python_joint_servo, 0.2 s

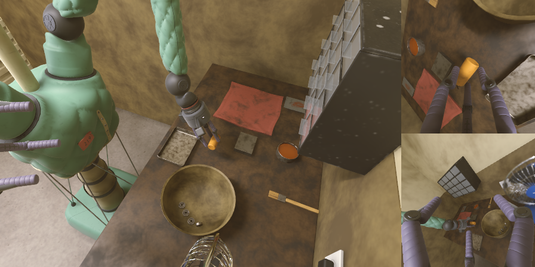R joints 37 -24 23 130 92 64 43, 437 -252 478, 83 55 -7, 54 -83 -12, 102. L joints -2 43 5 115 53 -23 91, 578 137 94, 49 0 -87, -44 -87 -24, 40. Torso joints 356. Camera 727 -358 767, -22 58 -78, 92 38 2
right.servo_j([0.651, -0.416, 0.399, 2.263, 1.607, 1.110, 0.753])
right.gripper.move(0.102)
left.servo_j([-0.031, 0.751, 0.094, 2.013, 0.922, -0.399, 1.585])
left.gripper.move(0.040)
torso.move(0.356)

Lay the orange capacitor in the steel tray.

right.servo_j([0.649, -0.416, 0.398, 2.263, 1.607, 1.109, 0.754])
left.servo_j([-0.068, 0.664, 0.178, 2.181, 0.725, -0.517, 1.846])
left.gripper.move(0.031)
